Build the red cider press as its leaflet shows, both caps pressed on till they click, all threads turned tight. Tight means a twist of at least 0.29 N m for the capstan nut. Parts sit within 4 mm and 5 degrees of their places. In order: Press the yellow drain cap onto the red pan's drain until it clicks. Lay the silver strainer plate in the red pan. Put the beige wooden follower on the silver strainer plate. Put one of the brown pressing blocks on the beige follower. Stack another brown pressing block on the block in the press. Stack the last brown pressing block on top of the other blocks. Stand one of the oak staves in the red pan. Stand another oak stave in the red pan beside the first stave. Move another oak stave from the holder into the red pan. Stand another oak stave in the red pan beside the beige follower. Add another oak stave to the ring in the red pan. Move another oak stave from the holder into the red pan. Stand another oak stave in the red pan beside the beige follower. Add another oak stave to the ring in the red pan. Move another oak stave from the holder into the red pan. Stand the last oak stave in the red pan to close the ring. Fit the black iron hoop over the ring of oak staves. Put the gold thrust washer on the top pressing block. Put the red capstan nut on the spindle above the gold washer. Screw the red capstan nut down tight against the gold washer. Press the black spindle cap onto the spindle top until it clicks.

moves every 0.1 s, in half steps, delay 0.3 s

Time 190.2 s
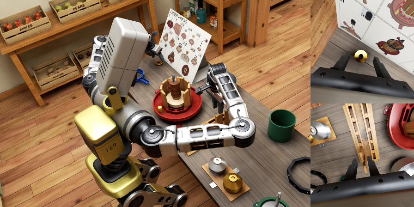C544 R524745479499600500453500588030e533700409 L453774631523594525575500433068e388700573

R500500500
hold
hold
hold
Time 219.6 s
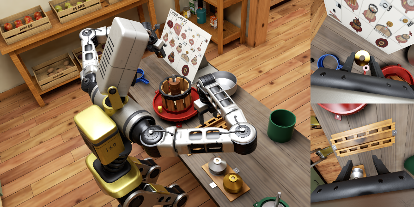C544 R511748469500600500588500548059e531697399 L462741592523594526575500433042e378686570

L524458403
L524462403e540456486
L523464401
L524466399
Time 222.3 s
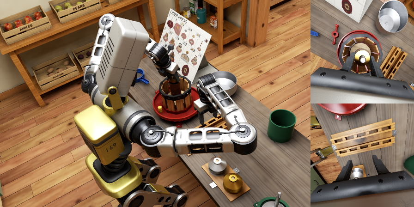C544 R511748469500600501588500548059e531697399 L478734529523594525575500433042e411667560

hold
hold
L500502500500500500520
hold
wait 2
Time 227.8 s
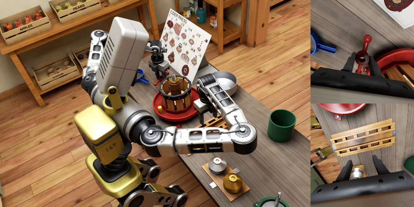C544 R511748469500600501588500548059e531697399 L458764570500600499576499435038e389692572

L524420447
L527422444
L527426439500502500500
L528430437e535454480
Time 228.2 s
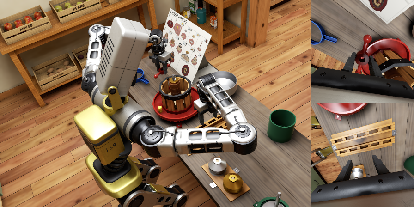C544 R511748469500600501588500548059e531697399 L462745561500600500576500435038e390683570

L531434433
L533440428
L533450423
L534462425
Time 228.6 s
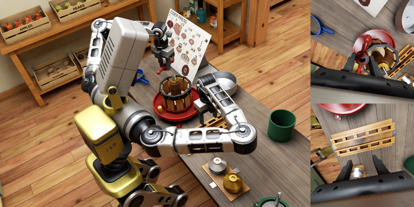C544 R511748469500600501588500548059e531697399 L469729547500600500575500434038e398674567

L527490444
L516516468
L505518487
L501506497
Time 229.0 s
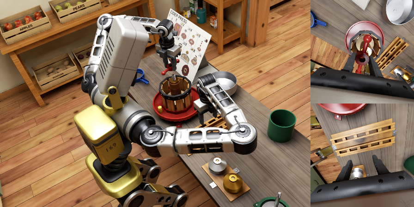C544 R511748469500600501588500548059e531697399 L476719531500600500575500434038e409666561

hold
hold
hold
hold
hold
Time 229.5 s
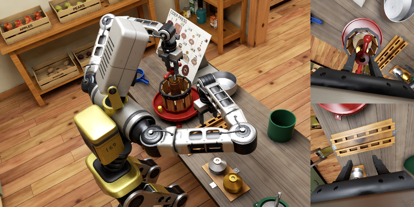C544 R511748469500600501588500548059e531697399 L477722528500600500575500434038e412666559

L497508499
L497518499
L500520500
L500518500
L500518500
L500516500
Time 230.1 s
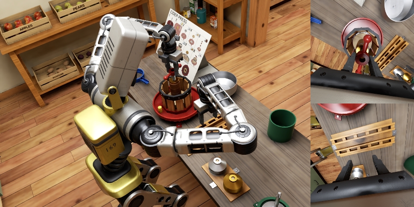C544 R511748469500600501588500548059e531697399 L477724528500600500575500434038e412667560

L500508500
hold
hold
hold
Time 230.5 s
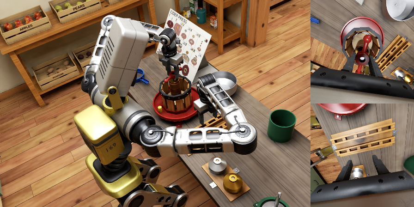C544 R511748469500600501588500548059e531697399 L477728528500600500575500434038e413669561

hold
L500504500500544500500e501504502
L500504500500588500500
L500504500500602500500
L500502500500602500500
L500502500500604500500
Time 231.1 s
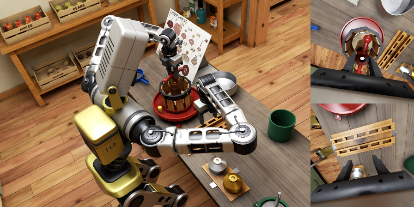C544 R511748469500600501588500548059e531697399 L477728528500600500558500419038e413669561

L500502500500604500500e503518507
L500502500500602500500
L500504500500596500513
L500504500500560500500
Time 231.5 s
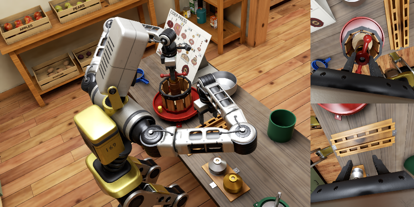C544 R511748469500600501588500548059e531697399 L477729528500600500484500401038e414674563

L500502500500520500500
hold
L500496500
L500480500
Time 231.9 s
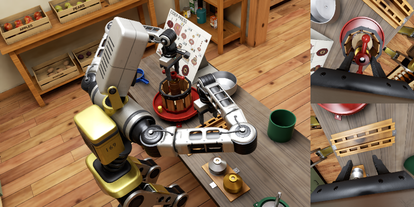C544 R511748469500600501588500548059e531697399 L477729528499600500434499425051e415677564

L504464500500500500460e498478492
L527466505500500500460
L552478514502500499462
L562492520
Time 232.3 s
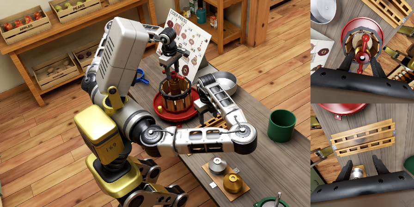C544 R511748469500600501588500548059e531697399 L477726528500600500434500425050e414677564

L539526509
L518536505
L505536496
L493522466
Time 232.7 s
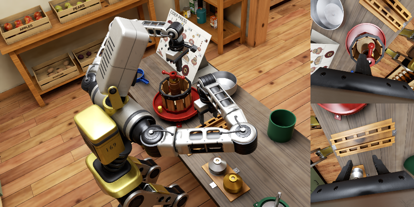C544 R511748469500600501588500548059e531697399 L486724530499600500434500425000e420674560

L481508434
L458500436
L434500456
L422500494e443492524
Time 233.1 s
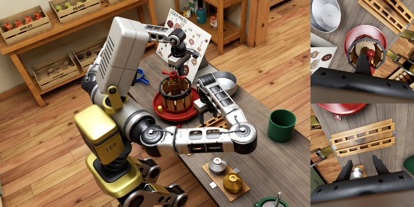C544 R511748469500600501588500548059e531697399 L486730526500600501434500425000e423677560

L424502526
L446502555
L474500573
L509502577
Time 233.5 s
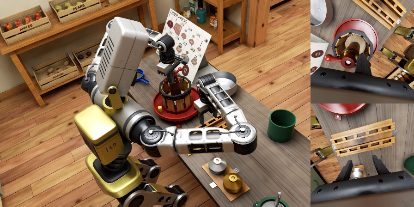C544 R511748469500600501588500548059e531697399 L472730520500600501434501425000e417675562

L542502569
L566502544
L579502510
L575502472e572488469
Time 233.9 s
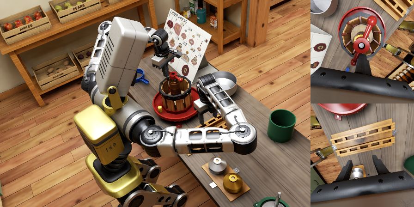C544 R511748469500600501588500548059e531697399 L469730534500600500434500425000e405679567

L558502443
L525500425
L492500420
L457500434
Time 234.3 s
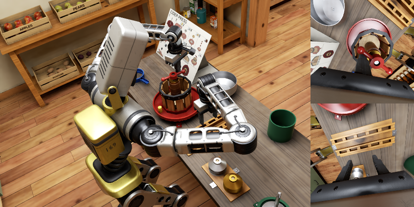C544 R511748469500600501588500548059e531697399 L485731534499600500434500425000e417679563

L432502456
L422500494
L425500528
L444502556
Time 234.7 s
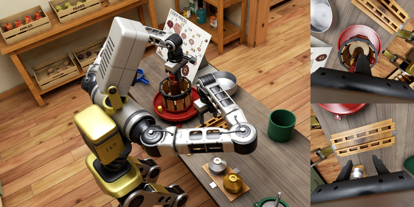C544 R511748469500600501588500548059e531697399 L481731519500600501434500425000e423677560

L472502574e439512521
L511502576
L544500568
L566500544
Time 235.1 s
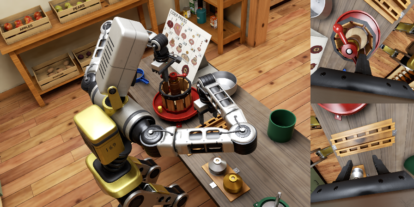C544 R511748469500600501588500548059e531697399 L467731526500600500434500425000e409678566

L577502511
L575502472
L558502443
L525502425
